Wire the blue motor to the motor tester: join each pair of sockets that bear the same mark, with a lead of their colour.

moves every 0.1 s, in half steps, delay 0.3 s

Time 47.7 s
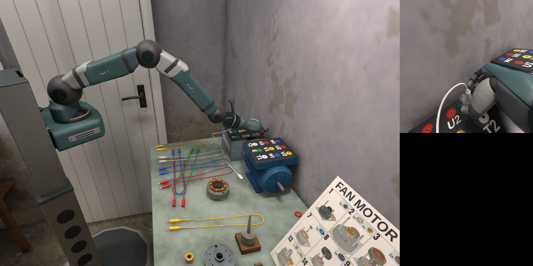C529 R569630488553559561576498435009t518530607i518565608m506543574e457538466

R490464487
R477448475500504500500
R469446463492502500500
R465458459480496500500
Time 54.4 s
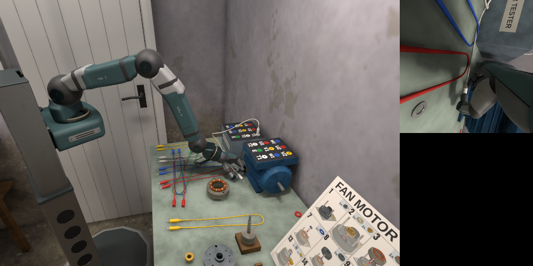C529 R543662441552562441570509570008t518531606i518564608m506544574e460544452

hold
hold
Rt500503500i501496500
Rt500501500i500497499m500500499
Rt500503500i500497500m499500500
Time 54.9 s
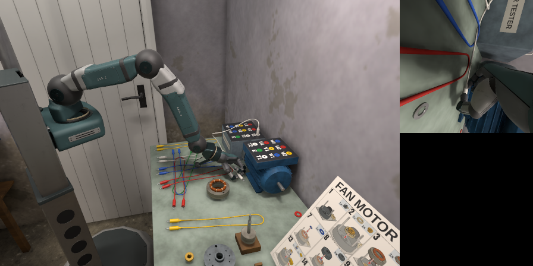C529 R543662441552562441570509570008t518531606i518564608m506544574e460544452

Rt500501499i500498499
Rt500501500i500499500
Ri500498499
Rt501503499i501496498m501500497
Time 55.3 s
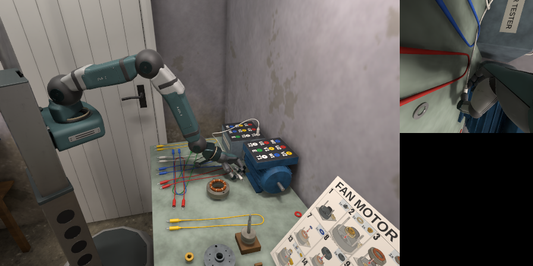C529 R543662441552562441570509570004t518533606i518561608m506543574e460544452

hold
Rt500501499i500498499m500500497
R499500499504504501500i500499501m500500497
R496500499511508506500m500500497
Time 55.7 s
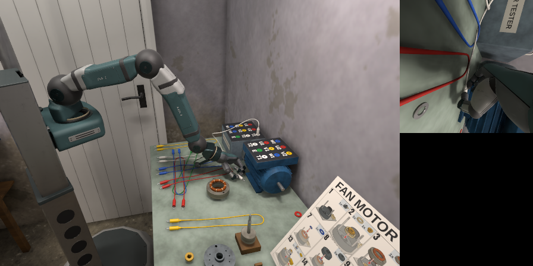C529 R543662441552562441570509570001t518534606i519558606m506543571e460544452

R493500496516512510500t500501500
R492500494521516513500i500498499
R492502494524520513500t500501500i500498499
R492502494525522511500
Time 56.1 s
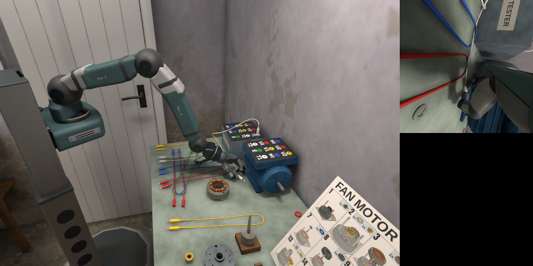C529 R541662440545569443575506566002t518534606i519558608m506543568e459542452

R493502496524522510500i500499500m500500501
R497502497521520510500
R499502499518516507500m500500502
R499502499513514504500t500500501m500500502
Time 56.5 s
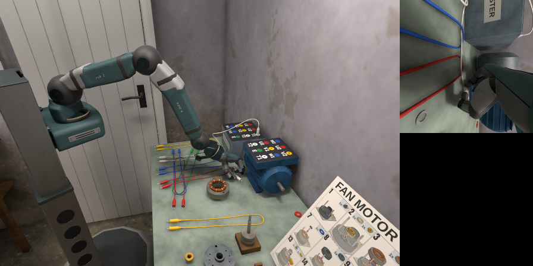C529 R539663440530582451584501554001t518534606i518558607m506543569e458540451

R499502499508508503500
Rm500500502
Ri500499500
Rt501500500
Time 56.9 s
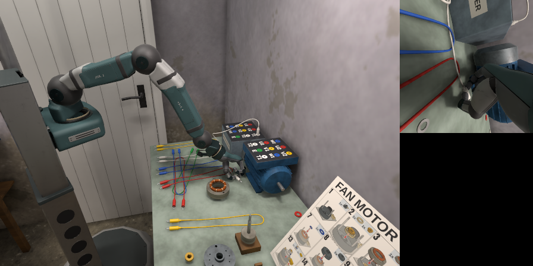C529 R539663440524587456588500547002t517534607i518558607m506543571e458540450

Rt501502499
Rt501506497i501495498m500501500
Rt502510495i502491495m500500498
Rt501512493i502488493m500500497
Rm500500497
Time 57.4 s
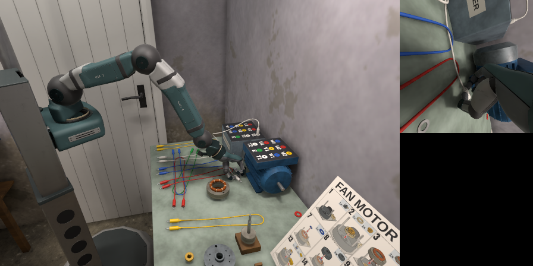C529 R539663440524587456588500547001t518535606i518558608m507543572e458540450

Rt501513494m500500497
Rm500500497
Rm500500497
hold
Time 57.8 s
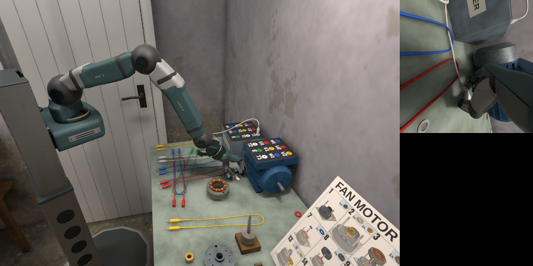C529 R539663440524587456588500547001t518535606i518558607m507543568e458540450

Rm500501497
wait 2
R484494496t502515491i503485491m500501499
R467482493500502500500t502516490
R463446492t502515491
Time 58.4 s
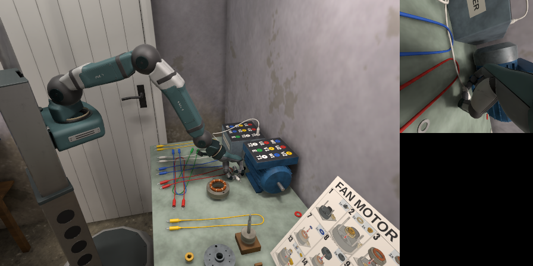C529 R539663440524587456588500547001t518535606i518558608m507544563e458540450

R466416492500502500500t501511494i502489494m500500499
R479416496t500509496i501491496
R493430499t501510494i501490494
R501440499t501509495i501491494
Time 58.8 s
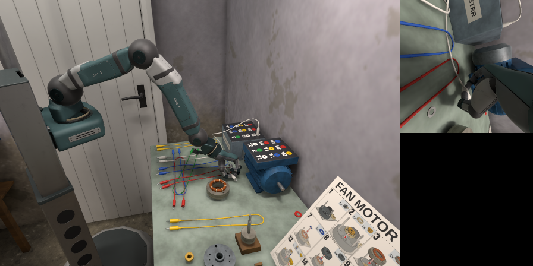C529 R533655439523587456589500546001t518535606i519558608m507545563e453528449

R501436499t501508496i501492495
R501416496504504499500
R503402497508510497500m500500501
R504422496516518493500
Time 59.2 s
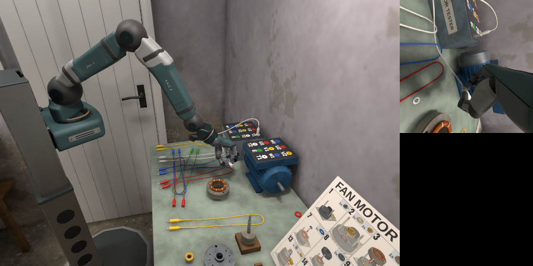C529 R531639438523587456589500546001t518535607i519557608m507545562e447517450

R507456493521522490500
R510480490524526490500
R510488490525526491500
R508490491525524489500
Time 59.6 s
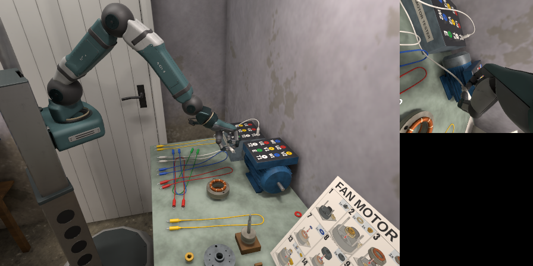C529 R532623438523590463593491535001t518535607i518557608m507545563e439508450

R510492493525524489500
R511492491525524489500
R513492490525524489500
R514492489525524489500
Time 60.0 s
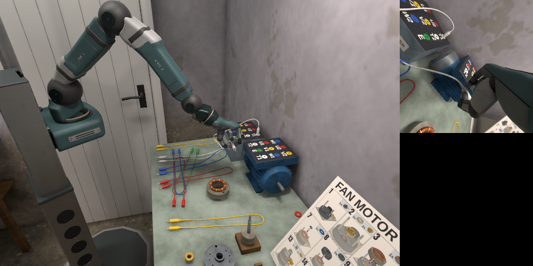C529 R534621437524594474597480517002t518535607i518557608m507545563e439508449

R514490489525522489500
R514490489527522487500
R514490489527522487500
R516490487527522487500
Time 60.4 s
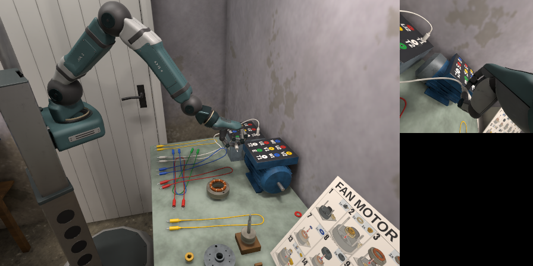C529 R537619435528595488596471495002t518535607i518557608m507545563e439509447

R516490487527522487500
R516490487527520487500
R517490486527520487500
R517492486527520487500
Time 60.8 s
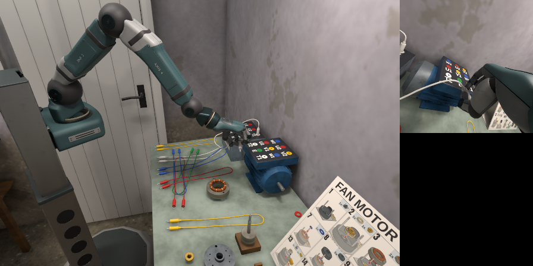C529 R541617433537593503589465470002t518535607i518557608m507545563e440510446

R518490487528520486500
R520490486528520486500
R520490486528518486500
R518492484528518486500
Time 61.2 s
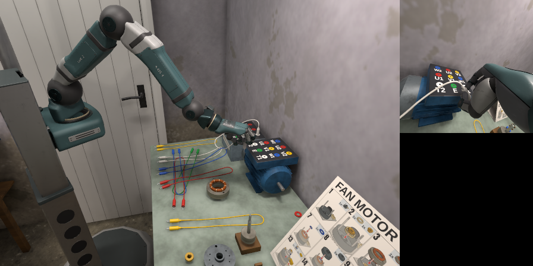C529 R544615431546588514581465453002t518535607i518557608m507545563e441511444

R521490484528518486500
R521490484530518484500
R521490484530516484500
R523490486530516484500
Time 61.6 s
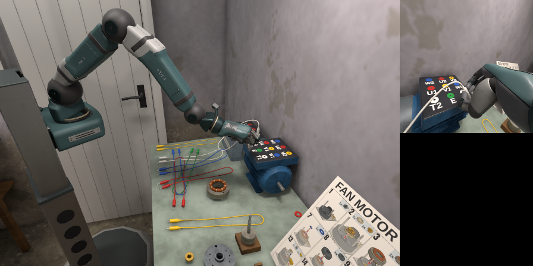C529 R549612428557578525570469435002t518535607i518557608m507545563e443514443

R523492486530516484500
R524494484530516484500
R524494484530514484500
R524496484530514484500
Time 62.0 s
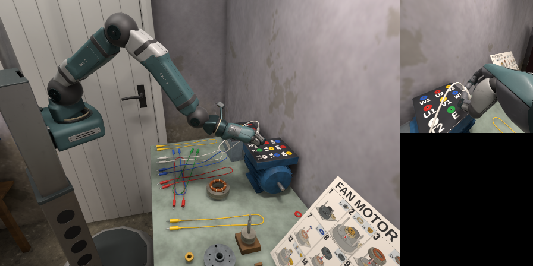C529 R555610425570562534557480420002t518535607i518557608m507545563e445517441

R523498483530514484500
R520500486524510487500
R514500489517508491500
R507500493510504496500
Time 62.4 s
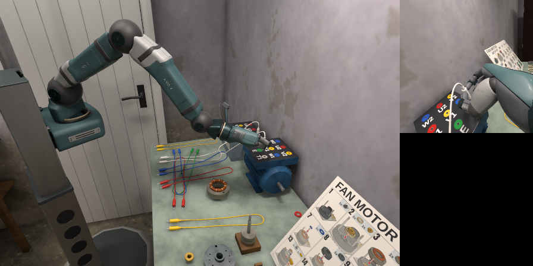C529 R560608423579548538548491413002t518535607i518557608m507545563e448522440

hold
hold
hold
hold
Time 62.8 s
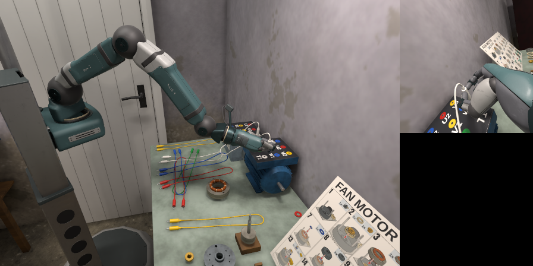C529 R563608421583539539543498410002t518535607i518557608m507545563e449524439

hold
hold
hold
R496508507499498501500
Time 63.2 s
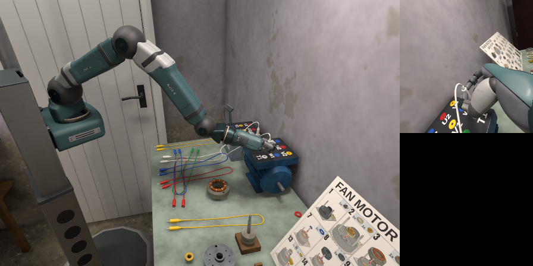C529 R563608421583539539543498410002t518535607i518557608m507545563e449524439

R492516511
R490524513499498501500
R492528511499498501500
R496528507
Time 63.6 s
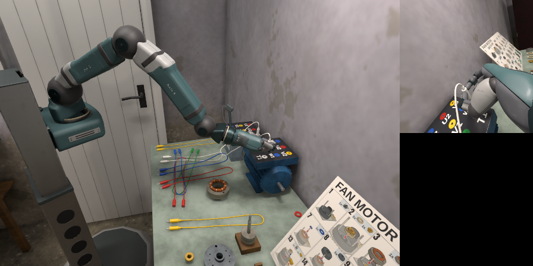C529 R562609422583540540544498410002t518535607i518557608m507545563e450525440

R499524504
R499518501
R500512500
R500506500
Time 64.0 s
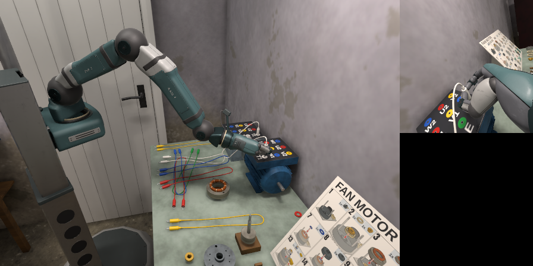C529 R561615424582541540545497411002t518535607i518557608m507545563e451528440

hold
Rt501510495i502491495
Rt500511494i502489494
Rt501515491i503486491
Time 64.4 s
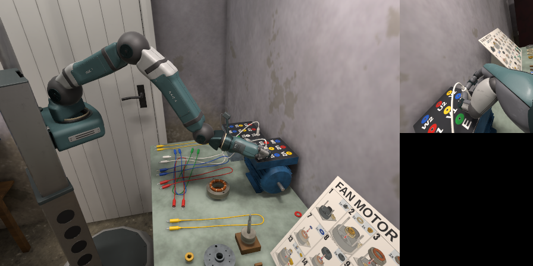C529 R561616424582540540545497411002t518535607i518557608m507545563e452529440

R501504499t502520488i504482488
R501508499t503522486i505480486
R503512500
R503514500i505480485
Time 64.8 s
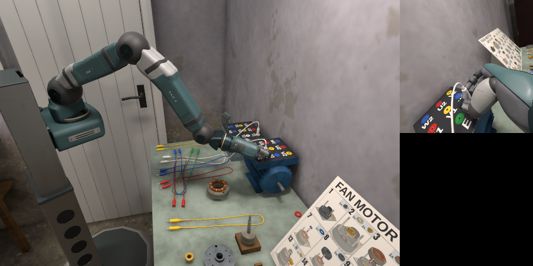C529 R561617424582540540545497411001t518535607i519557608m507545563e452529440

R501516501t502523485
R500518503
R500520503
R501518501
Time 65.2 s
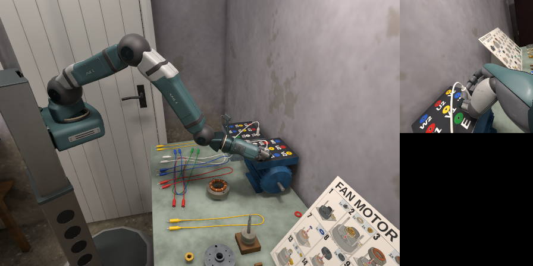C529 R561618423582540540545497411001t519535607i519557607m507545563e453530439

R500514500
hold
hold
R500516500
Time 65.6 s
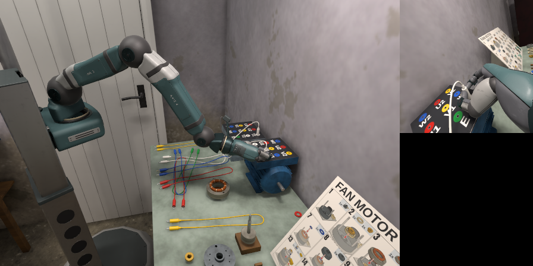C529 R561619424583540540545497411000t520536606i518557607m507545563e453531439

R500518500
hold
R501520501
hold
hold
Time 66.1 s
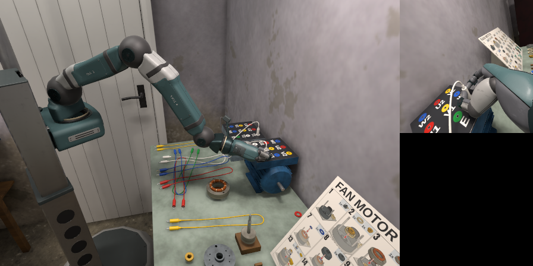C529 R561619423583540540545496411000t520536606i518557607m507545563e453532439

R504502499500500500500
hold
hold
hold
R501502499
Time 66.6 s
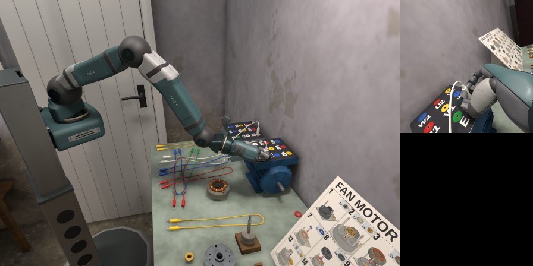C529 R561619423583540540545496411000t520536606i518557607m507545563e453532439

hold
hold
hold
Rt500521487i504481487
R501506499t500511495i502490495
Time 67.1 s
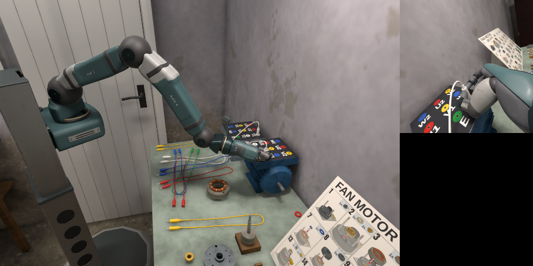C529 R561619423583540540545496411000t520536606i519557608m507545563e453532439

R500516500501500504500t500499500i499500500
R501518501t500498500i500502500
R501516501t499496500i499505500
Rt499496501
hold
Rt500499500
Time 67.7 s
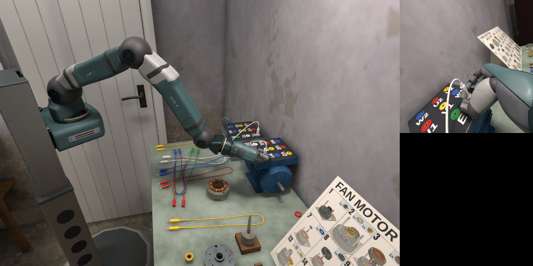C529 R561622423582541540545497411006t521532606i518560608m507545563e454532439

Rt500501499
hold
R501502501
R500494500
R497482500
R484462493501502499500i500501500m500500501
R465444485500504500500t499500500m500499505
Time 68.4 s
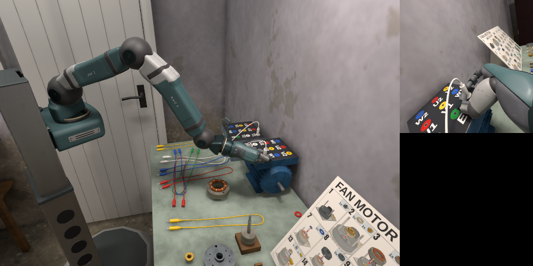C529 R561621423582541540545497411007t520531606i518562608m507545563e453532439

R455448477493502507500t498499500i500501500m500500506
R453466476483498517500m500500506
R462488482477494523500m500500506
R470504485476490527500m500499505
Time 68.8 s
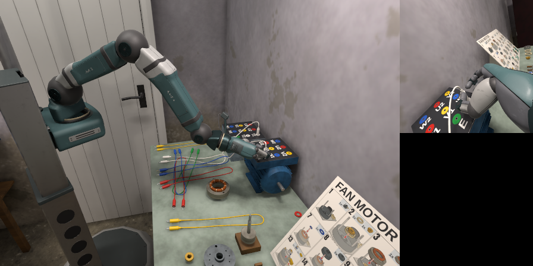C529 R556613421582542538544497410007t520531606i518563608m507544566e448522439

R476510487475488528500
R480512489475486528500
R480512489476486527500
R480512489476484527500
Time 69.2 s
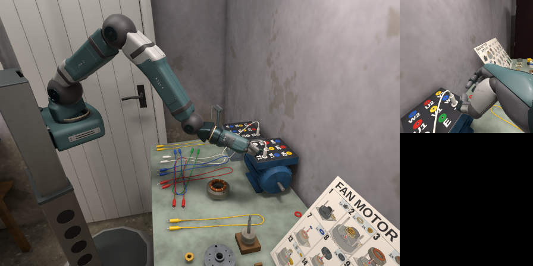C529 R547612417570564533550490414008t518530606i518563608m507544573e443515438

R479512487477484528500
R479512487479482527500
R480514489479482527500
R480514489479480527500
